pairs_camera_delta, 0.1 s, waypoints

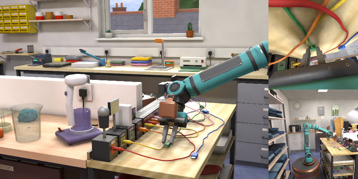R 130 198 1313, -26 83 -50, 92 5 -39, 21. Base. Camera 471, -3 -98 -19

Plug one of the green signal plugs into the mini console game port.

position x=+0 y=+0 z=+0 rotation rx=+0.2 ry=+0.1 rz=+0.0 | base forward=+0 left=+0 turn_left=+0.0
